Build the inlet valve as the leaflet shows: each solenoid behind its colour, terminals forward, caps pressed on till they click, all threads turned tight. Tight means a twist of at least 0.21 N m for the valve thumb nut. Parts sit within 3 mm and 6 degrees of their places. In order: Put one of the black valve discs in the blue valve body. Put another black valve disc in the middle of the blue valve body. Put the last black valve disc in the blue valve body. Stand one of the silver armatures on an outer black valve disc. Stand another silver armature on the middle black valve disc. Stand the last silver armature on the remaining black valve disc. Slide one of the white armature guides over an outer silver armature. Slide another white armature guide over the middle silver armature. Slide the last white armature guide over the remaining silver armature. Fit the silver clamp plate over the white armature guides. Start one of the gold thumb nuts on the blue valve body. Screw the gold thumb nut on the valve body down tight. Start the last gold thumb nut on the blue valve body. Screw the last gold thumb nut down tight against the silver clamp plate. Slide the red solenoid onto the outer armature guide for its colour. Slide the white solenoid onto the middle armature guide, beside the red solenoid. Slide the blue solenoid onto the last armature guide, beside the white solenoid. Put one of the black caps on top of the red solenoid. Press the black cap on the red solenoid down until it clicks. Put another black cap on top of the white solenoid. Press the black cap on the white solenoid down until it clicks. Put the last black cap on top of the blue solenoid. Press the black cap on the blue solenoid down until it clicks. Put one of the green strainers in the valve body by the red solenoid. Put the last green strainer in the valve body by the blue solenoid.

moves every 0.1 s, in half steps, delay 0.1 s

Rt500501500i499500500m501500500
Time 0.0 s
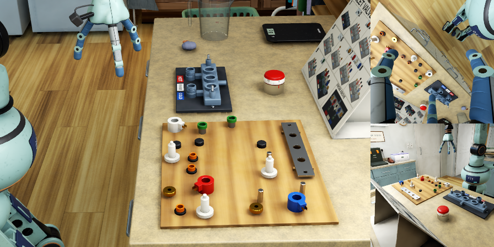C530 R459643569499600500468500595142t500418647i571541647m429541647e384550600

R501488501t500512500i490494500m510494500
R503472500500502500500
R513472499500504500500t500511500i491495500m509495500
R527488496500506500500t500507499i491495499m509495499
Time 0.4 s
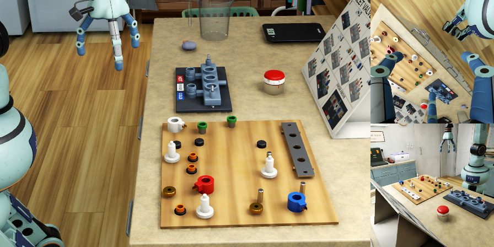C530 R460639569500600500469500595126t500429647i562535647m439535647e383550601

R542516494500514500500t500506500i491495500m509495500
R554544491500524500500t500505500i491495500m509495500
R562564491501532499500t500506500i490494500m510494500
R572578490500540497500t500507500i490494500m510494500
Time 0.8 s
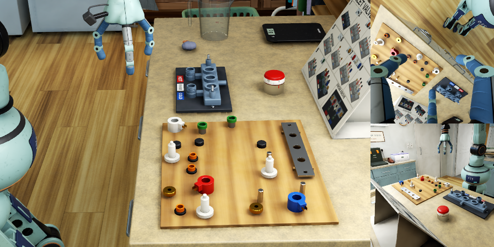C530 R470644568499600500482500598106t500436647i552530647m448530647e392551598

R578584490499544499500t500508500i490494500m510494500
R578586490499544499500t500508500i490494500m510494500
R578586490500544497500t500508500i490494500m510494500
R578586490500544497500t500508500i490494500m510494500
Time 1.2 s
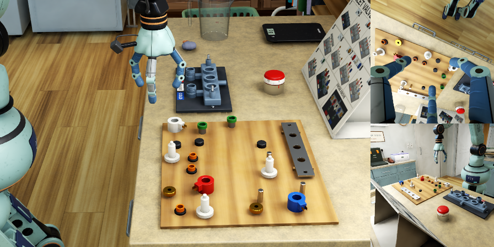C530 R487663566499600500515500599082t500446647i540523647m460523647e412558591

R574586491500540497500t500508500i489494500m511494500
R569590490500536497500t500511500i489494500m511494500
R555590493500526497500t500512500i495497500m505497500
R531584497500512497500t500512500i495497500m505497500
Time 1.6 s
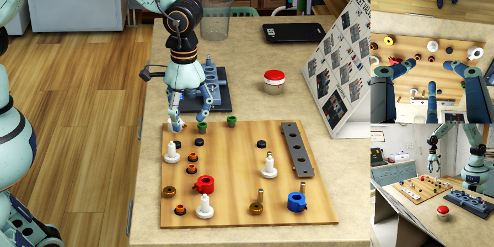C530 R502682564499600500542500591056t500457647i528516647m472516647e431570586

R513568499t500512500
R504548499t500504499i492495498m508495498
R501528499t500513495i481489491m519489491
R500510500t500503500i501500500m499500500
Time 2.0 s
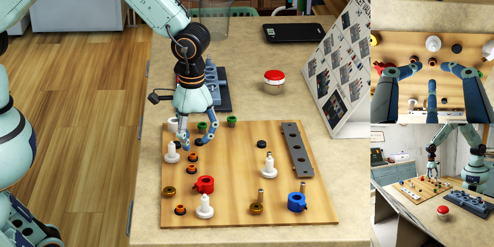C530 R505696563500600500545500589040t500468646i523513646m477513646e440578584

hold
hold
hold
hold
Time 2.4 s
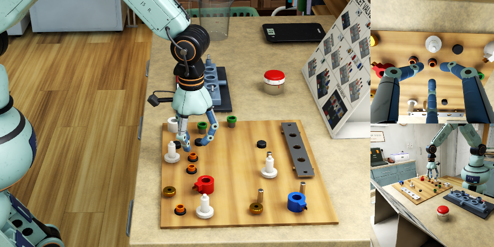C530 R505696563500600500545500589040t500471647i524513646m476513646e440579584

hold
R500514500t500505500i495498500m505498500
R500526500
R500534500t500505500
R500534500t500505500i495497500m505497500
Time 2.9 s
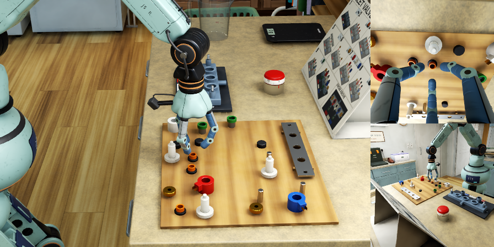C530 R505699563500600500545500589035t500475647i522513647m478513647e441580584

R500526500t500505500i496497500m504497500
R500516500t500505500i496497500m504497500
R500508500t500505500i495497500m505497500
Rt500505500i495498500m505498500
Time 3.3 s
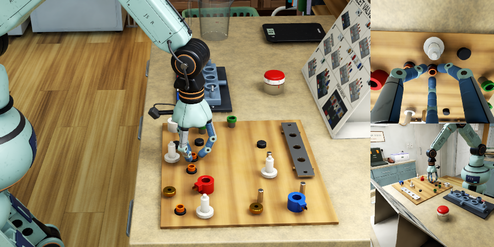C530 R505705563500600500545500589024t500481647i517510647m483510647e444583583

Rt500505500i495498500m505498500
Rt500505500i495497500m505497500
Rt500501499i498499499m502499499
Rt500504497i493496496m507496496
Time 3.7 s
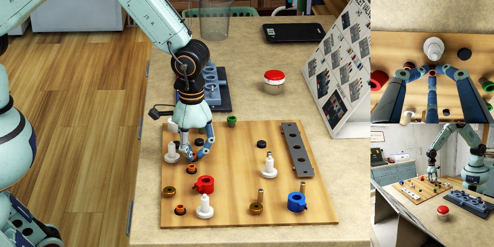C530 R505705563500600500545500589015t500485647i514508647m486508647e444583583

R500498500t500508495i488493493m512493493
R500484500t500511494i486492491m514492491
R500466503t500511495
R501448516
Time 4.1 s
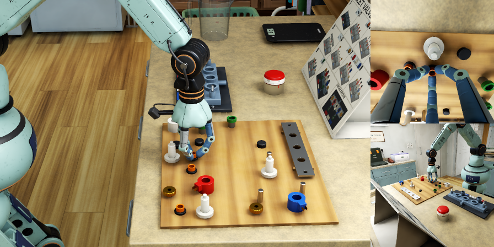C530 R505704563500600500545500589012t500486646i513507647m488507646e443582583

R504438535
R509446568
R513462598501502501500
R514476616
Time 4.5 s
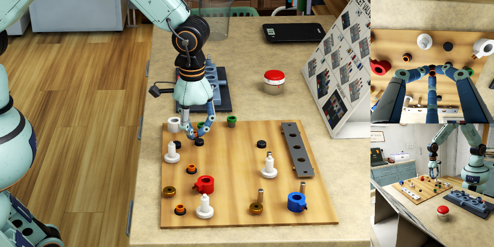C530 R506692571501600500545500589012t500486646i513507646m488507646e438576588

R516484620
R516486623500502500500
R514486622
R516486620
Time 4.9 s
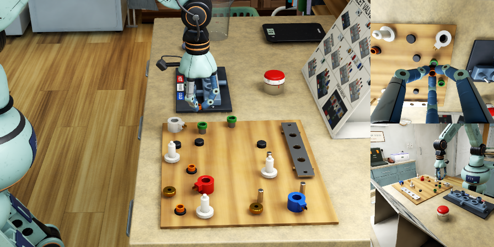C530 R509688598500600499546501589012t500486646i513508646m488507646e437575600

R514486622
R514486622503502500500
R514486622
R517486622
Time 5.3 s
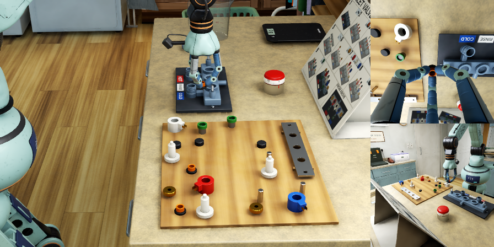C530 R512684624500600499547501588012t500486646i513508646m488507646e438577611

R516488623
R516488623
R514488622501502501500
R514494613
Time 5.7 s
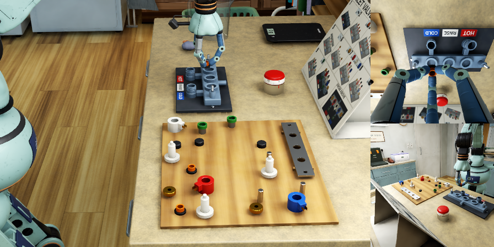C530 R516681652500600499548501588012t500486646i513508646m488507646e441584623

R514504605501500499500
R510528578
R506548551
R503550525
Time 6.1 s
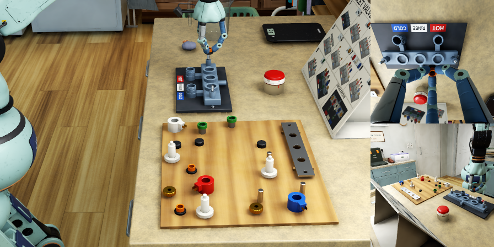C530 R518683674500600499548501588012t500487646i513508646m488507646e445595634

R503538508t500509496i486492492
R501520501
R499508499
hold
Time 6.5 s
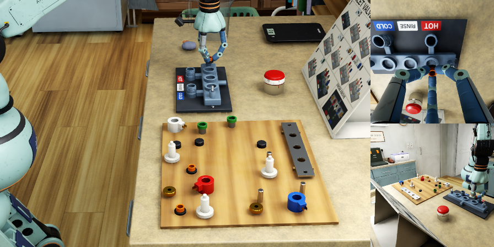C530 R519691677500600500548500588012t500486646i513507646m488507646e447601636

R500500500
hold
hold
hold
R500514497
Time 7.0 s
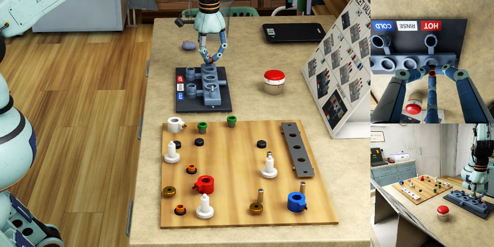C530 R518692677500600500548500588012t500486646i513507646m488507646e447600636

R500528494
R500530497
R501522499
R500512500
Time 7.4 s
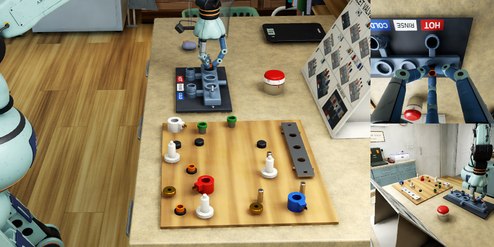C530 R518697676500600500548500588012t500486646i513507646m488507646e448602636

hold
hold
hold
Rt500505498i493496496m507496496
Rt500501500i499500500m501500500
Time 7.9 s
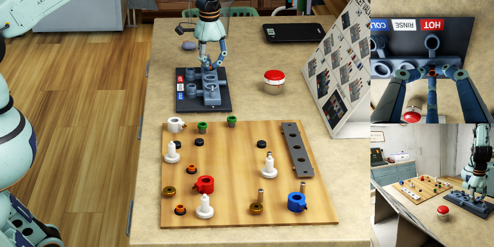C530 R518698676500600500548500588012t500486646i513507646m488507646e448603637

Rt500498500i502501500m498501500
Rt500496500i504502500m496502500
Rt500489500i509505500m491505500
R500496500t500486500i512506500m488507500
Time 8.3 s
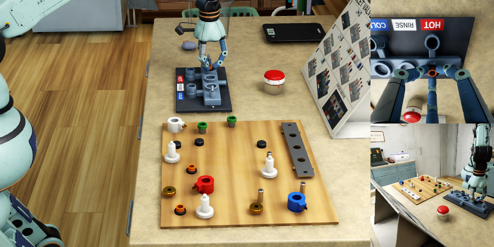C530 R518698676500600500548500588018t500483646i515509646m485509646e448603637

R500484500t500489500i509505500m491505500
R500468494t500495500
R497456477
R494450455
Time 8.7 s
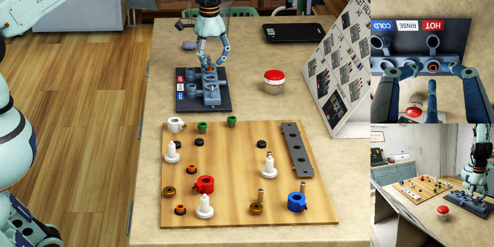C530 R518693675500600500548500588041t500471646i525514647m475514646e447601636

R491462424500502500500
R489476398
R486488384499504501500
R486496384499504501500
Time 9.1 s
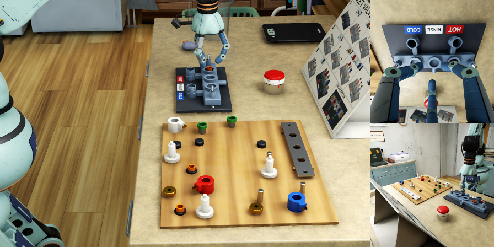C530 R516685657500600500549499587042t500471647i525515647m475514646e443589627

R486498381499504501500
R486498381
R486498381499504501500
R486498381
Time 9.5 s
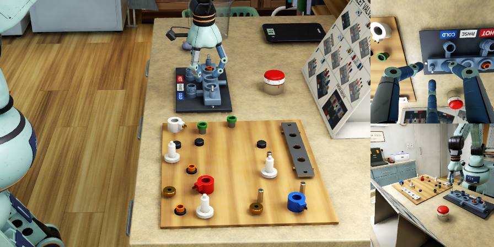C530 R513685631500600500552500586042t500471647i525515647m475514646e440580615

R486498381500504500500
R487498383499504499500
R486498381497504500500
R486498381499504501500
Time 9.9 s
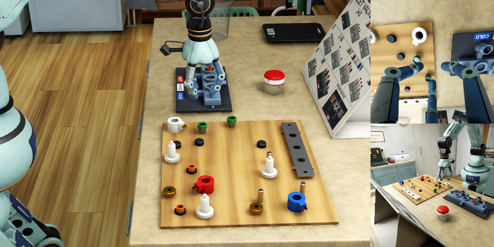C530 R510685605500600501554499584042t500471647i525515647m475514646e437575603

R484500383499504501500
R486498381
R487498383497502500500
R486500384497504500500
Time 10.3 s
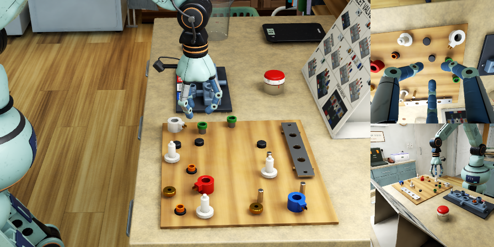C530 R507684579500600501556500583042t500471647i525515647m475514646e436573593

R487508385
R487518394500502500500
R490536422
R494550452
